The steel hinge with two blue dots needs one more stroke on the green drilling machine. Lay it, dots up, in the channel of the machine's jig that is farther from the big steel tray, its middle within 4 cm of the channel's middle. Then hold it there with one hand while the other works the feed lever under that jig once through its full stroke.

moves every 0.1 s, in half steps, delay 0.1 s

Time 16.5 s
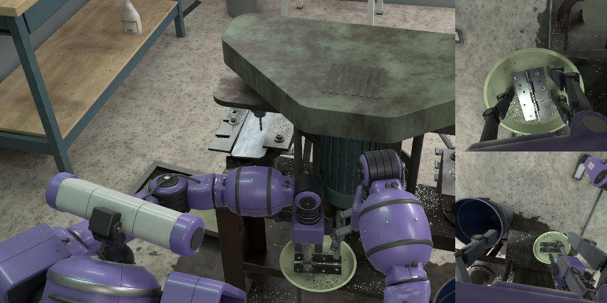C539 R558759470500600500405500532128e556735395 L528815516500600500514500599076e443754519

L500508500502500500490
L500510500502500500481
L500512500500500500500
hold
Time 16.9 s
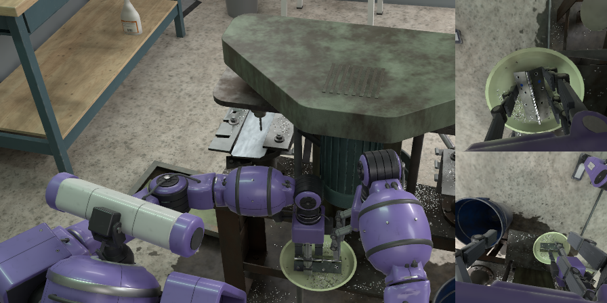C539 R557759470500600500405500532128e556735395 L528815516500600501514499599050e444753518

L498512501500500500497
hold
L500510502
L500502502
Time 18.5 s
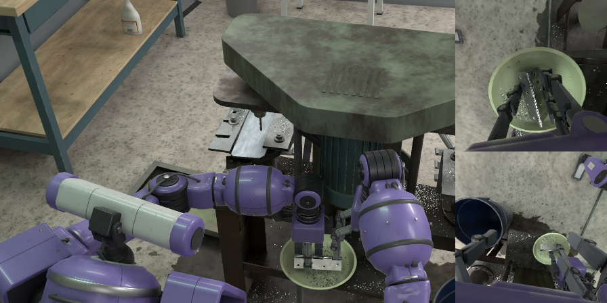C539 R558759470500600500405500532128e556735395 L528814516500600501514499599042e444753519

hold
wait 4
L500504500498500500490
Le500492502
hold
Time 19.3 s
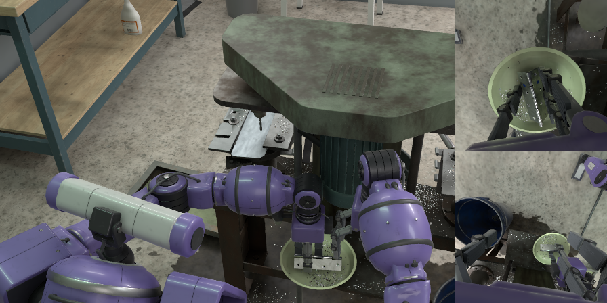C539 R558759470500600500405500532128e556735395 L528814516500600501514499599042e443753519

hold
L500504502
L500500502
L500494502
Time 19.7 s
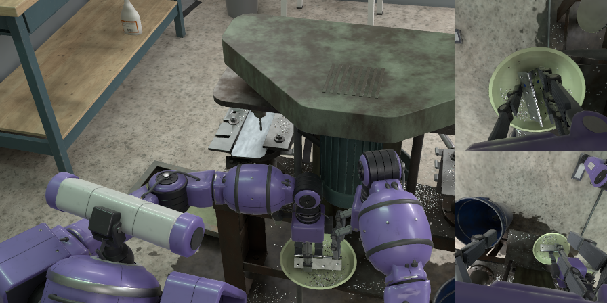C539 R558759470500600500405500532128e556735394 L528814516500600501514499599041e443751519

L500488500500500500490
L500486500502500500490
L499484496502500500490
L498482491509500498490
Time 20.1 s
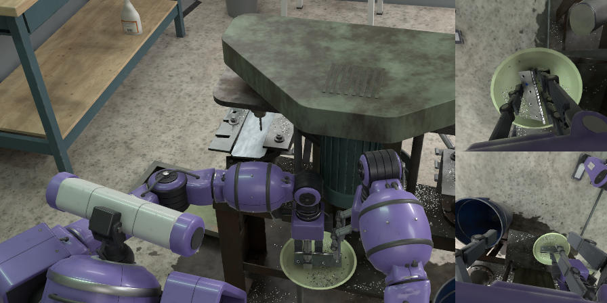C539 R558759470500600500405500532128e556735394 L528811516500600501514499599035e443750519

L499480487517500496490
L499478487519500497490
L499480489515500498490
L499488494509500498500
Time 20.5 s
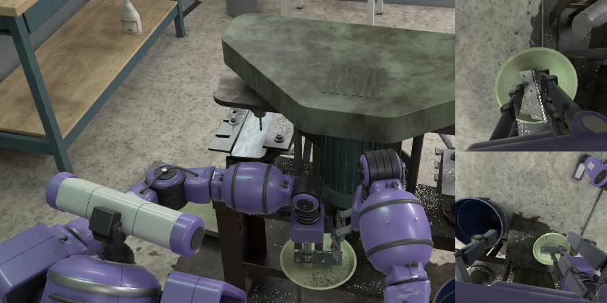C539 R558759470500600500405500532128e556735394 L527807513502599512514488598033e443747520

hold
hold
hold
hold
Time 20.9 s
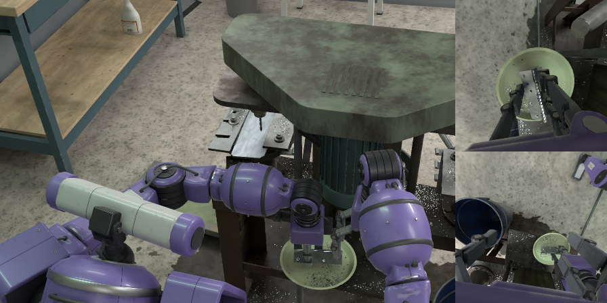C539 R558759470500600500405500532128e556735394 L527806513503599516514484598033e443746520

hold
L498504500502500500500
L498510500
L500518500504500499500
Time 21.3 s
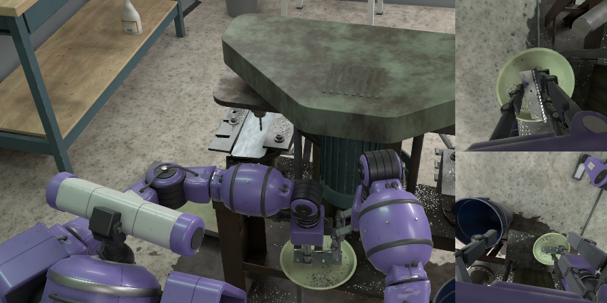C539 R558759470500600500405500532128e556735394 L527806512502599516514483598033e443746520

L500522500506500499500
L499522498506500499500
L498520500504500499540
L500514500502500499540
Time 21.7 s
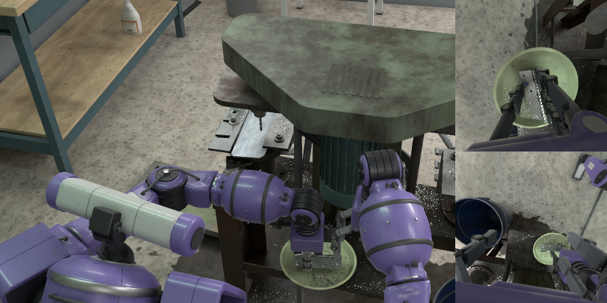C539 R558759470500600500405500532128e556735394 L527811512503598520514480597033e443748519

L500506500502500500540
L500504500500500500540
hold
hold
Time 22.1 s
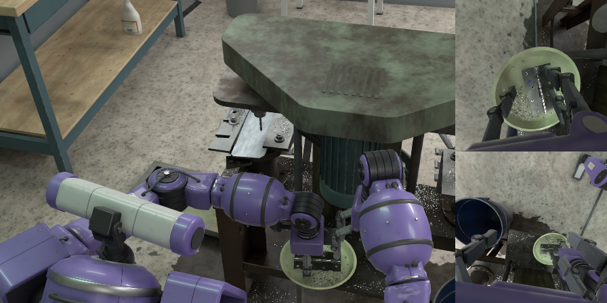C539 R558759470500600500405500532128e556735394 L527813512503598521514479597067e443749519

L500500500
hold
L500500502
L501500504494500501500
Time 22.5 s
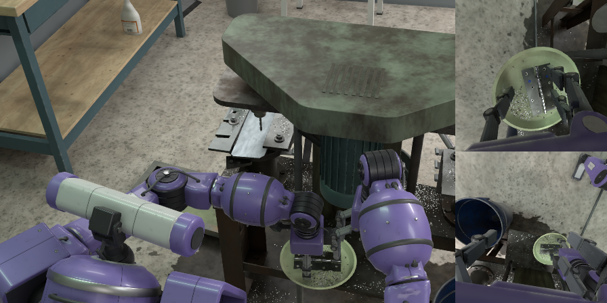C539 R558759470500600500405500532128e556735394 L527812512503598521514479597075e443749519

L501498506485500502500
L502496509479500503500
L502494507477500502500
L502496507481500503500
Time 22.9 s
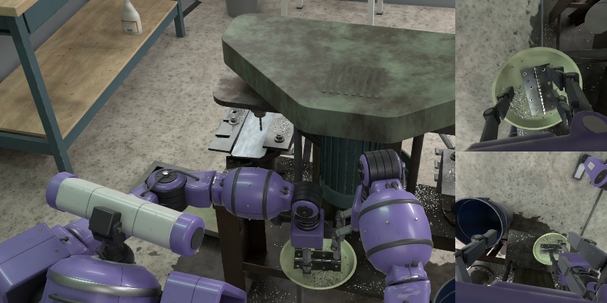C539 R558759470500600500405500532128e556735394 L527812514502600509514491599075e443750520

L501498504487500503500
L501498502494500501500
L500498500498500500500
L500500500
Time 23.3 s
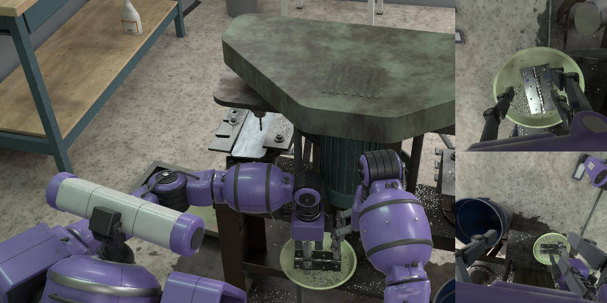C539 R558759470500600500405500532128e556735394 L528811515500600500514500599075e443751519

hold
L500500500500500500515
L500500502
L500502502
L501504504
L501504504
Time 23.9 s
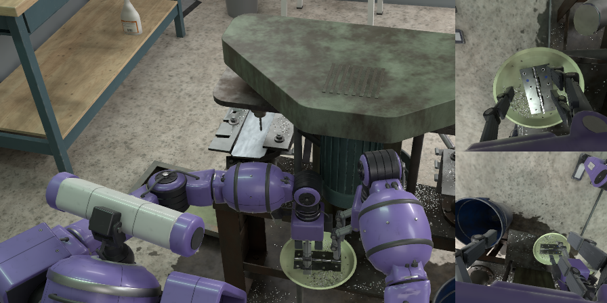C539 R558759470500600500405500532128e556735394 L527811515500600500514500599077e443751519

L501504504
L499506504500502500500
L499506506
L501508506
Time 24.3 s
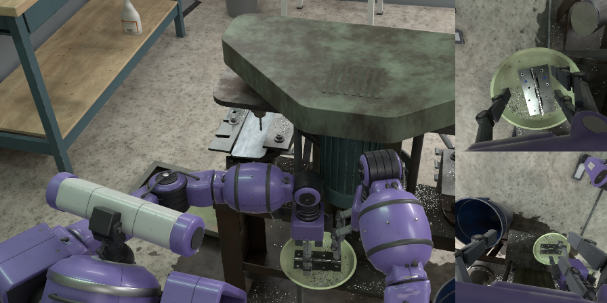C539 R558759470500600500405500532128e556735394 L528812516500600500514500599090e443752519

L501512504
L500518500
L500516500
L500510500
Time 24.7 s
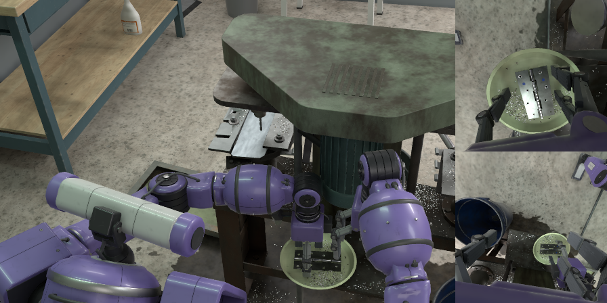C539 R558759470500600500405500532128e556735394 L528815517500600500515500599090e443753519

L500504500
hold
hold
hold
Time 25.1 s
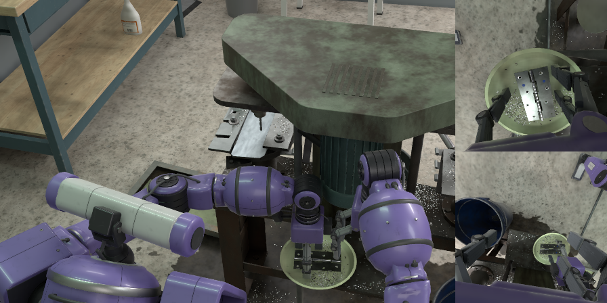C539 R558759470500600500405500532128e556735394 L528816517500600500515500599091e443754519

L500504500502500500490
L500504500502500500490
L500504500500500500460
L500504500500500500460
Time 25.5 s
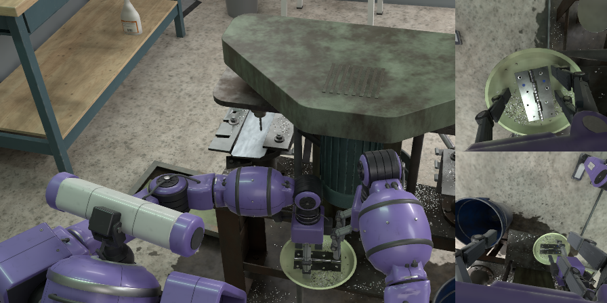C539 R558759470500600500405500532128e556735394 L528816517500600501515500599091e443754519

L500502500500500500460
L500504500502500500461
hold
hold
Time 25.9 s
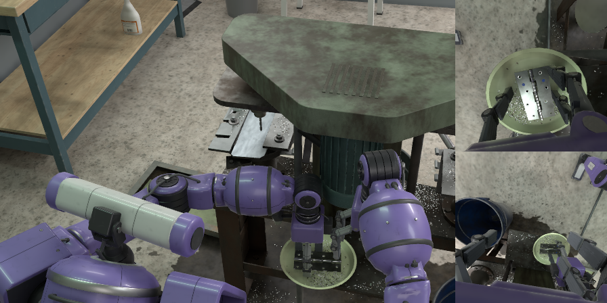C539 R557759470500600500405500532128e556735394 L528815517500600500515500599073e443753519

hold
hold
L499512496
L499504496496500501500e498494501
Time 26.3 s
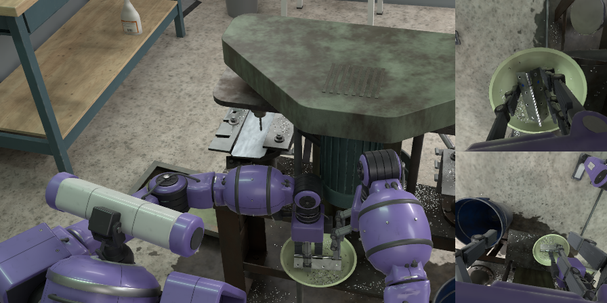C539 R557759470500600500405500532128e556735394 L528814517500600502515498599049e443753519

L499500496e498494501
L499500498
hold
hold
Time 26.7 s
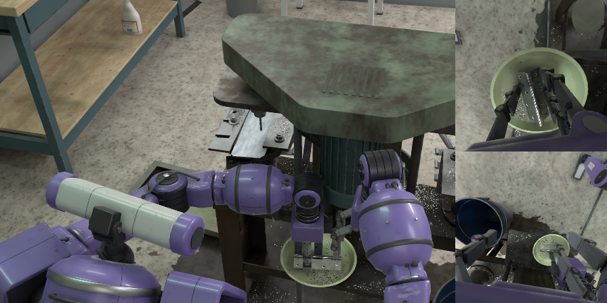C539 R558759470500600500405500532128e556734394 L528814517500600501515499599048e443752519

hold
L500500500500500500490
hold
hold
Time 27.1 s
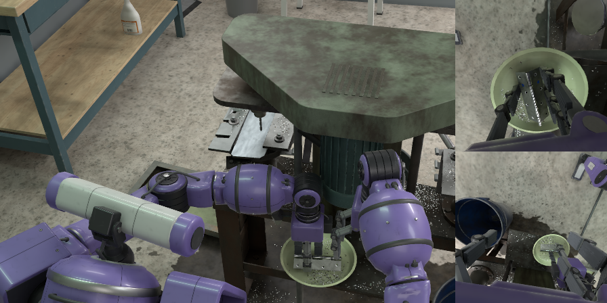C539 R558759470500600500405500532128e556734394 L528814517500600501515499599048e443752519

hold
hold
L500502500
hold
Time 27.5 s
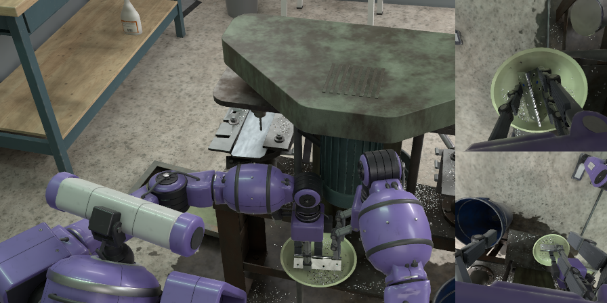C539 R558759470500600500405500532128e556734394 L528814517500600501515499599039e443752519

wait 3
L500504500500500500490
L500504500500500500490
L500504500500500500490
hold
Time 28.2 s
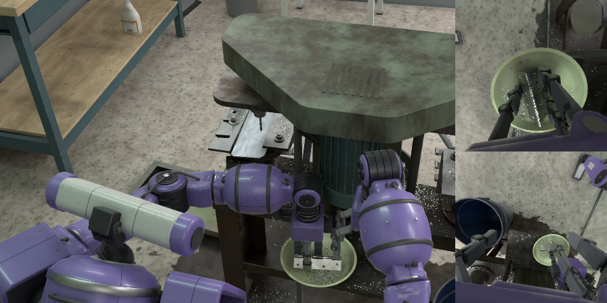C539 R558759470500600500405500532128e556734394 L528814517500600501515499599039e443752519

hold
L500506500500500500490
L500508500498500500490
L500510500498500500490
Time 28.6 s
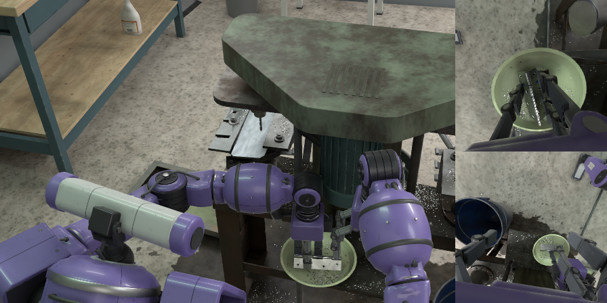C539 R557759470500600500405500532128e556734394 L528813517500600501515499599031e443751519

L500512500500500500490
L498514500500500500490
L498514500500500502490
L498510500500500502490
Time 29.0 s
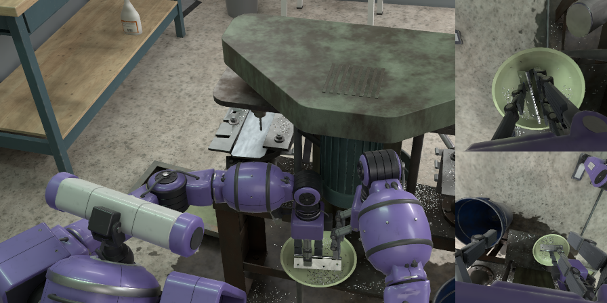C539 R557759470500600500405500532128e556734394 L528812517501600501515499599024e443751519

L498506500500500500490
L498500500498500500490
L499494498500500500492
L499492498502500500494
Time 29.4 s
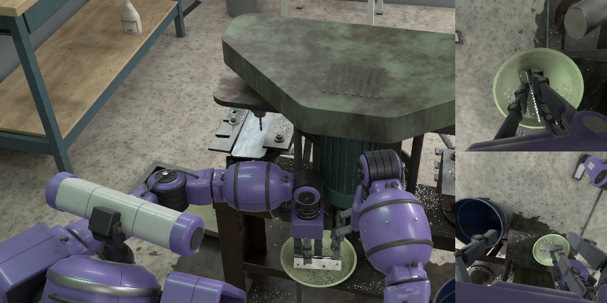C539 R557759470500600500405500532128e556734394 L528811517501600501515499599012e443750519

L499486496506500499492
L499488496506500499500
hold
L500498500
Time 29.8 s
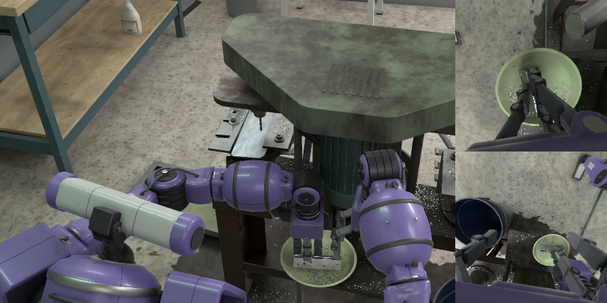C539 R558759470500600500405500532128e556734394 L527809516501600504515496599007e443749520

L500500500
hold
hold
L500496498502500499500
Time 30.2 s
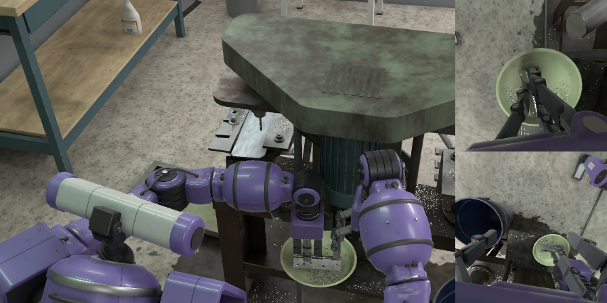C539 R558759470500600500405500532128e556734394 L527809516500600504515495599007e443749520

L499492496506500499500
L499488494509500498500
L500484492511500497500
L498486493511500499500
